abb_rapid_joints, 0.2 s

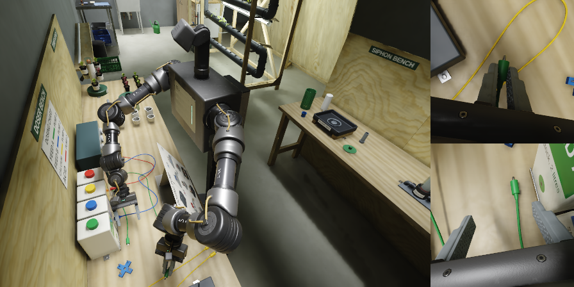R joints 70 -2 -113 71 -27 -5 -103, 499 143 80, 7 58 -81, 99 -13 -1, 78. L joints 79 57 -123 118 -61 -53 13, 424 451 118, 37 34 -87, 67 -74 0, 13. Torso joints 858. Base. Camera 479 797 1071, -41 -63 -66, -86 51 6
T_ROB_R: MoveAbsJ [69.9,-1.6,-113.4,71.5,-26.6,-4.8,-103.4], vmax, fine, tool0;
T_ROB_R: g_MoveTo 78.0;
T_ROB_L: MoveAbsJ [79.5,56.6,-122.6,118.4,-61.3,-53.3,12.6], vmax, fine, tool0;
T_ROB_L: g_MoveTo 13.4;
Set_torso [857.8];
Set_base [0.0,0.0,0.0];

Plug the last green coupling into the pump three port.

T_ROB_R: MoveAbsJ [69.2,-2.7,-113.6,69.8,-26.0,-5.2,-103.6], vmax, fine, tool0;
T_ROB_L: MoveAbsJ [79.5,56.7,-122.6,118.4,-61.2,-53.3,12.4], vmax, fine, tool0;
T_ROB_L: g_MoveTo 0.4;
Set_base [0.1,0.0,0.0];
